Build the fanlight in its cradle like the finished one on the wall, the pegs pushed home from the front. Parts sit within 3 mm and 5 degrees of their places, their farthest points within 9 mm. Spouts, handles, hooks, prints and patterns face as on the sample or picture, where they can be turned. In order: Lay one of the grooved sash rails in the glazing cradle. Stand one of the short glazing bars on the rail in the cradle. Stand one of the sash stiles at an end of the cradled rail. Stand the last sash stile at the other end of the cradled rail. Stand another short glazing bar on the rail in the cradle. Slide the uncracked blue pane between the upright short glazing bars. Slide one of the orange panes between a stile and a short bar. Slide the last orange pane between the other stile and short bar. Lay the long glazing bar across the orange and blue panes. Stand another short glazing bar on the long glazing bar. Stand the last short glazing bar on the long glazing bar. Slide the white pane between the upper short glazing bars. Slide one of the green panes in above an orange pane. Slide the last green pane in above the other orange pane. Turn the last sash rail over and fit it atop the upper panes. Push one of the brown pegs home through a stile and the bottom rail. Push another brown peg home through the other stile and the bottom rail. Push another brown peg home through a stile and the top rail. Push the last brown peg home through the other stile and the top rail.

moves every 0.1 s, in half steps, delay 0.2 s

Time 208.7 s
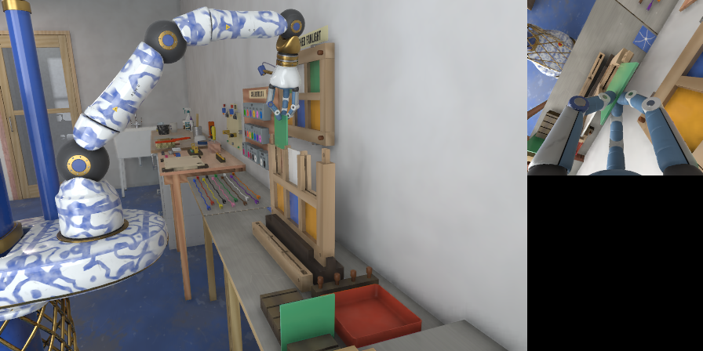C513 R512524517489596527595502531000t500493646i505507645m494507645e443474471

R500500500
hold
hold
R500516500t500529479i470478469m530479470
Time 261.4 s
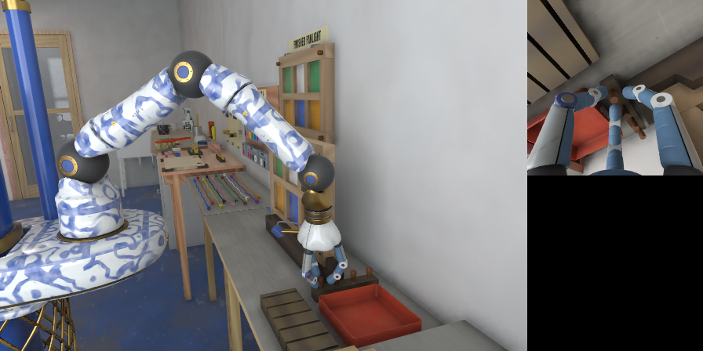C513 R526608432504599514568487572026t500479647i519511647m482510647e463495442

hold
Rt500506500i495498500m505497500
Rt500506500i495498500m505497500
Rt500506500i495498500m505497500
Rt500501500i495497500m505497500
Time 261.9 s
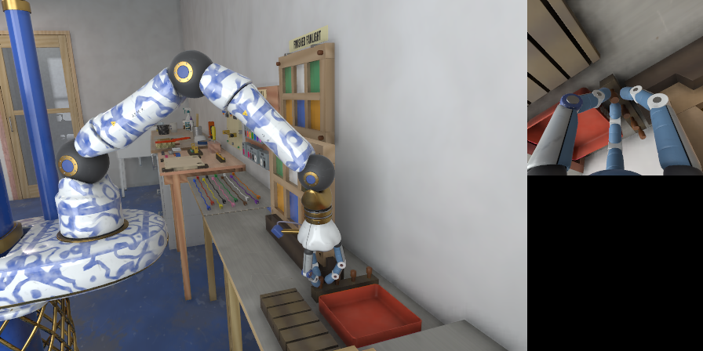C513 R526608432504599514568487572016t500485647i515508647m486508647e463494442

Rt500504498i496498498m504497498
Rt500509495i490494494m511493493
Rt500515492i484491489m517490488
Rt500516491i483490488m518490487
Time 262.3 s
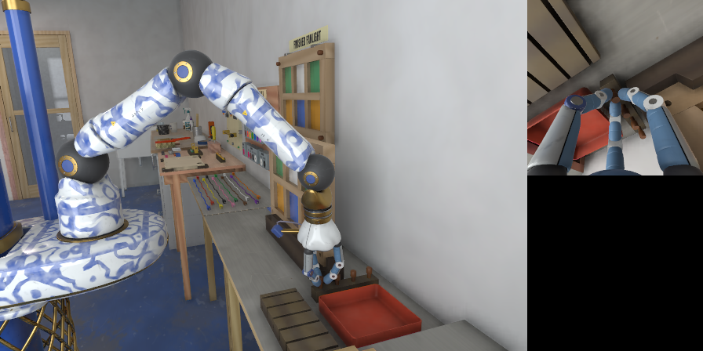C513 R526608432504599514568487572011t500487648i512507648m489507648e463494442

Rt500515492m518490488
Ri484491489
hold
R500496500i484491490
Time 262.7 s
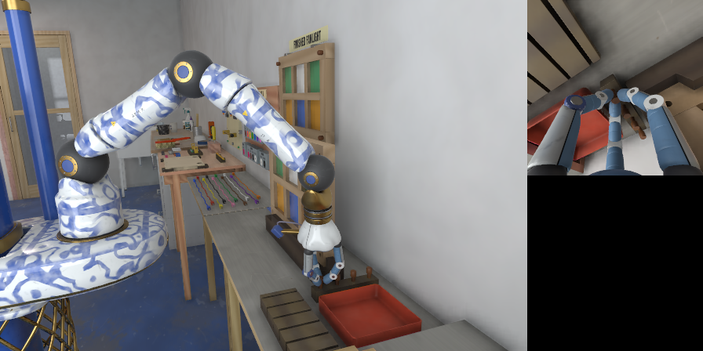C513 R526608432504599514568487572008t500489646i511506646m490506646e463495442

R500482500
R500462500
R498444499
R491436495500498500500
R473444481495494496500
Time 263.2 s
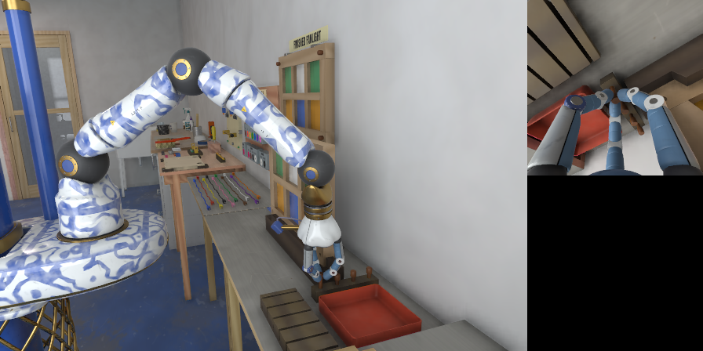C513 R526603432504599514569487572008t500489646i511506646m490506646e461491442

R455462472493488491500
R459480483489482483500
R477496498484476479500
R490504509482474479500
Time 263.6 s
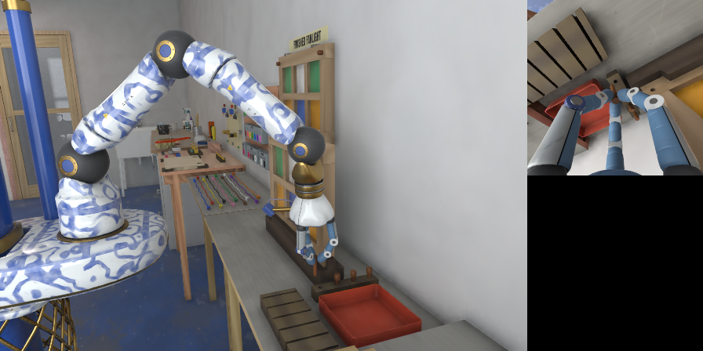C513 R521593429507599511565487575008t500489646i511506646m490506646e454483442

R494506511483474477500
R492506510483474477500
R492506510483474477500
R492506510483476477500
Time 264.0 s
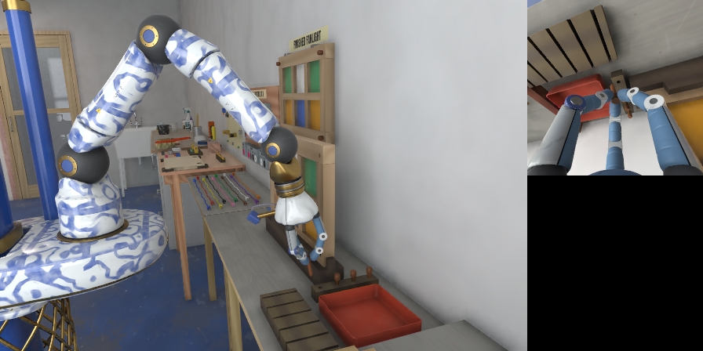C513 R518594429522597503548487587008t500489646i511506646m490506646e447476443

R492506510481474476500
R493504508483474477500
R492506510483474477500
R493508508483474477500
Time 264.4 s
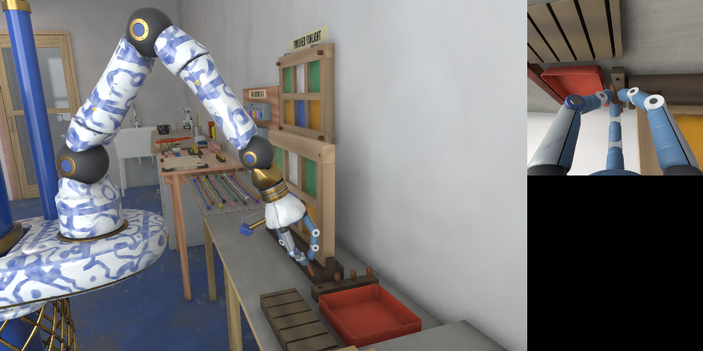C513 R517595431539592497528492596008t500489646i511506646m490506646e443473442

R493508508483474477500
R495508509483474477500e502508473
R495508509483474477500e505512474
R494508511483474477500e510514478
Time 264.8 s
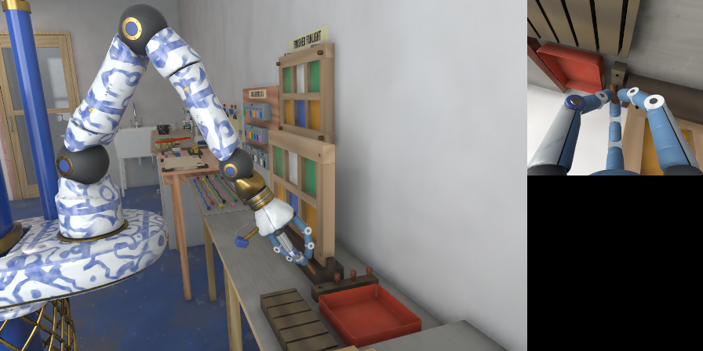C513 R516596433555583495508501600008t500489646i511506646m490506646e441473438

R494506511483474477500e515518482
R492508510483476477500e520522482
R493508508481474476500
R493508508482474474500
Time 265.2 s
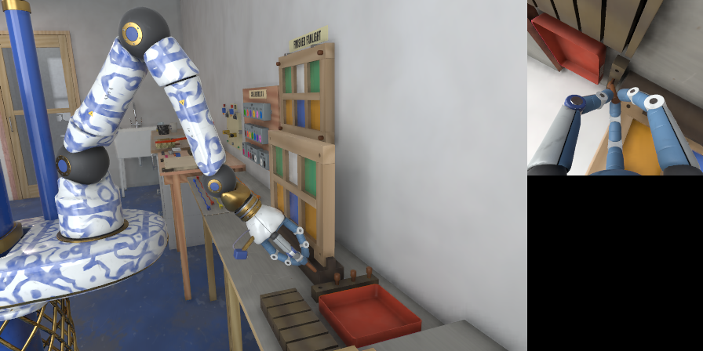C513 R515597436571571498488515598008t500489646i511506646m490506646e445477432

R492510510484476475500
R491510507484476475500
R491508507484476473500
R491508507484476473500
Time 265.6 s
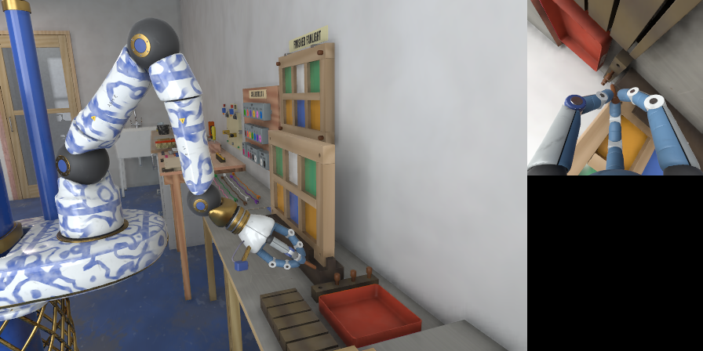C513 R514599438582557504474531592008t500489646i511506646m490506646e450484428

R490510509486476474500
R490510509485476471500
R491510507485476471500e524562464
R491510507485476471500
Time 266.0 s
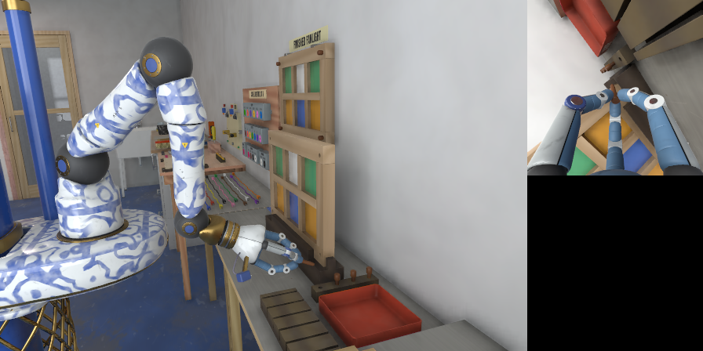C513 R512600440590541514466546582008t500489646i511506646m490506646e457495422

R489510507487476472500
R493510508487476472500
R497510507488478474500
R515506512492484480500
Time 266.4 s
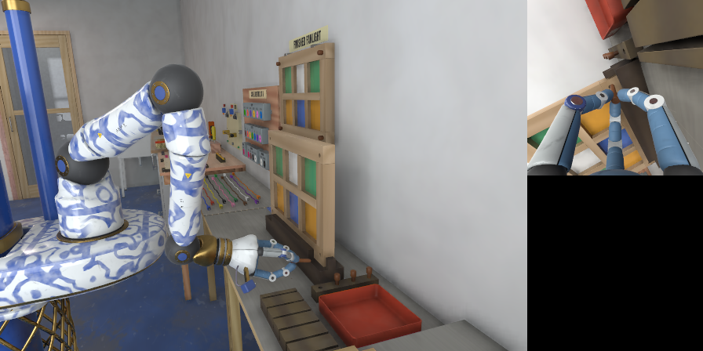C513 R510602442593526525464559572008t500489646i511506646m490506646e460504418

R533502514496492488500
R528502510
R513500505
R502500501500500500500
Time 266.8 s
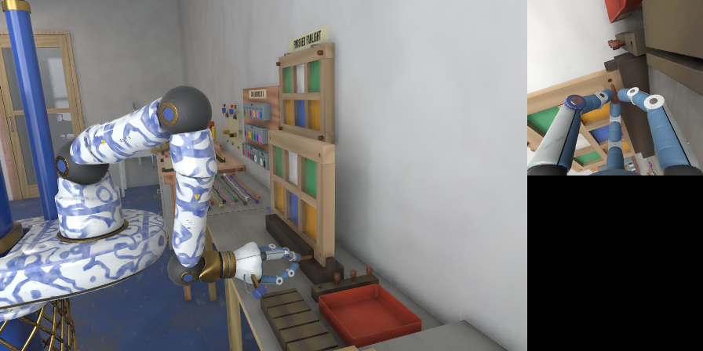C513 R513603444592514535465569563008t500489646i511506646m490506646e463513417

hold
hold
hold
R509496503
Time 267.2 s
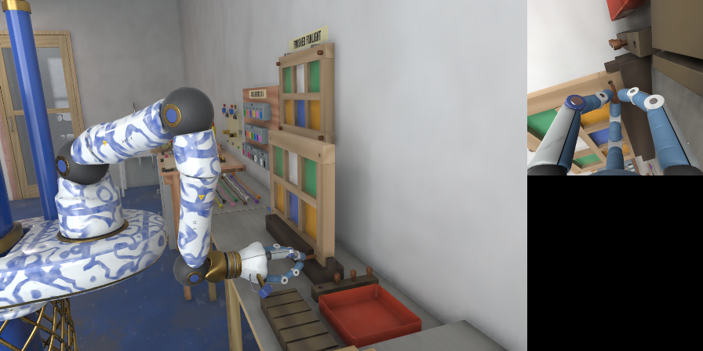C513 R515603445592514536465569563008t500489646i511506646m490506646e464513417

R519496505
R523496507
R519498505
R515498506
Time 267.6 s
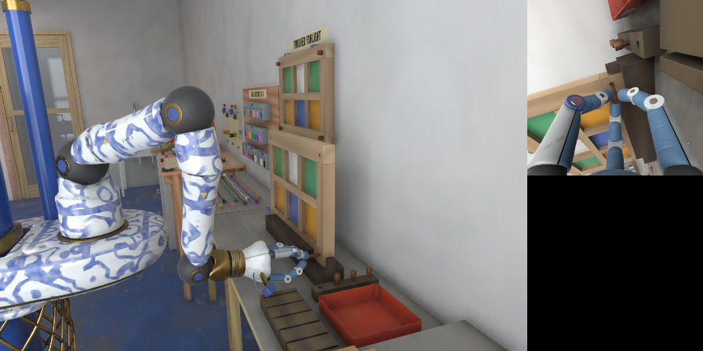C513 R518603446592514536465569563008t500489646i511507646m490506646e464512418

Rm517488488
hold
hold
R506500502t500507497i491495496m509494495
R500500500t500501500i500500501m501500500
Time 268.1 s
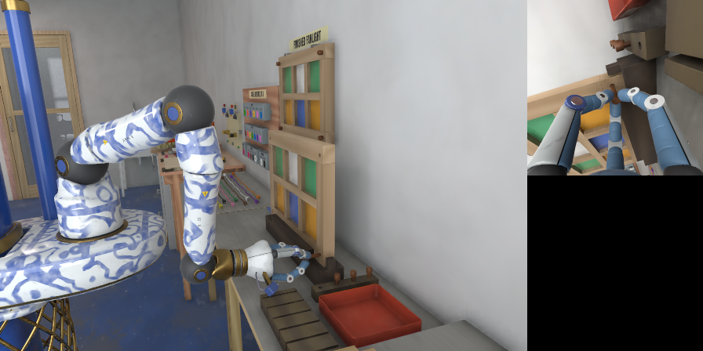C513 R518603446592514535465569563008t500489646i511507646m490506646e464512419

Rt500499500i501500500m500501500
R500500500t500499500i501501500m499501500
R493500497t500498499i502501499m499501499
R481500493
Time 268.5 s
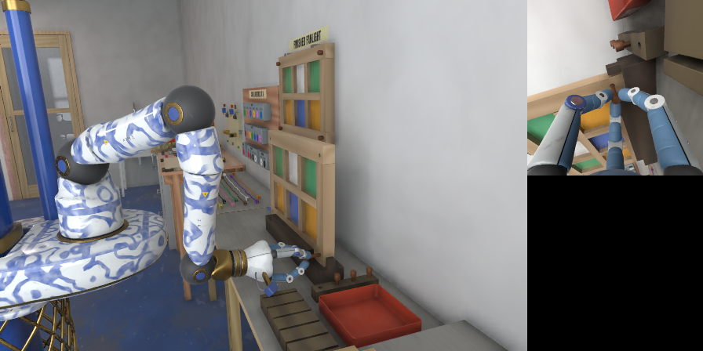C513 R518603446592514536465569563011t500488647i512507647m489507647e464512419

R476498491
R478498492t500499500i499500500m499500500
R486500497t500499500i500499500
Rt500498501
